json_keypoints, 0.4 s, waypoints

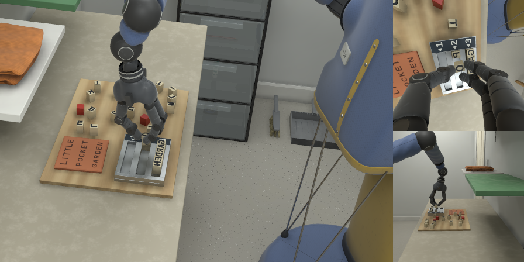R 717 25 94, -18 5 -98, -87 45 19, 11, tips 0 -17 176, 15 20 178, -15 13 176. Base. Camera 955 1358 1148, -22 -76 -61, -97 21 9
{"arm": {"points": [739.1, 19.6, 211.8, 730.5, 18.3, 91.1, 703.4, 32.2, 96.9], "thumb": [0.0, -17.4, 175.9], "index": [15.2, 19.7, 178.3], "middle": [-15.2, 12.5, 176.0]}, "base": [0.0, 0.0, 0.000]}

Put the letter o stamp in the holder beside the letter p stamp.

{"arm": {"points": [740.4, 16.4, 210.2, 725.3, 18.0, 90.8, 708.6, 28.2, 94.7], "thumb": [0.0, -12.1, 174.2], "index": [15.2, 11.6, 176.1], "middle": [-15.2, 12.4, 176.0]}}
